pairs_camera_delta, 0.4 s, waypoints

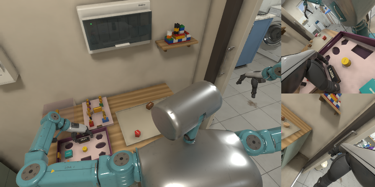R 574 -26 862, 3 75 66, -19 -65 74, 96, tips 15 -12 123, 21 106 124, 4 106 125. L -326 259 909, 4 75 67, -94 24 -22, 48, tips 15 -4 124, 15 -90 126, 6 -43 74. Base. Camera 826, -3 -75 -66

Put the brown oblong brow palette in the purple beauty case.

R: position x=+0 y=+0 z=+0 | L: position x=+55 y=-51 z=+8 rotation rx=-0.2 ry=-3.5 rz=-2.9 grip=-1 thumb thumb_x=+0 thumb_y=+0 thumb_z=+0 index index_x=+0 index_y=+0 index_z=+0 middle middle_x=+0 middle_y=+0 middle_z=+1 | base forward=+0 left=+0 turn_left=+0.0
